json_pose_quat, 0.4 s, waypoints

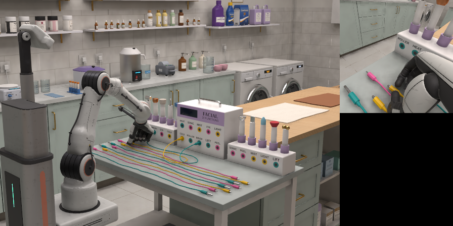R 623 313 2, -16 39 -91, 93 37 0, 2, tips 25 49 155, 25 84 157, 9 61 105, -14 57 94, -30 56 85. Base. Camera -1011 -1597 746, 69 69 -22, 70 -71 0
{"arm": {"position": [0.623, 0.313, 0.002], "rotation": [0.177, -0.547, -0.809, -0.120], "gripper": 0.002, "thumb": [0.025, 0.049, 0.155], "index": [0.025, 0.084, 0.157], "middle": [0.009, 0.061, 0.105], "ring": [-0.014, 0.057, 0.094], "little": [-0.030, 0.056, 0.085]}, "base": [0.000, 0.000, 0.000]}

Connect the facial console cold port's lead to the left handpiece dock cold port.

{"arm": {"position": [0.625, 0.313, -0.001], "gripper": 0.000, "thumb": [0.025, 0.054, 0.153], "index": [0.027, 0.076, 0.155], "middle": [0.009, 0.061, 0.104], "ring": [-0.014, 0.057, 0.092], "little": [-0.030, 0.056, 0.083]}}
